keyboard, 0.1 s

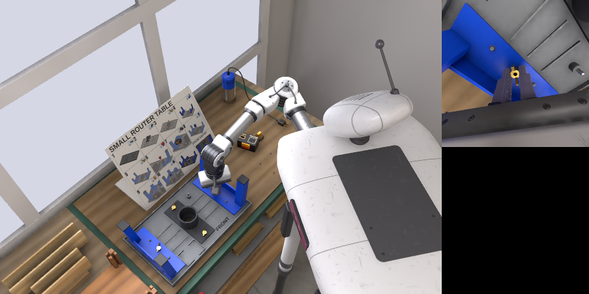R -70 1335 852, 0 100 0, -96 0 -28, 14. Base. Camera 1392, -3 78 62, 100 4 0

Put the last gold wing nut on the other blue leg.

> e6 x14
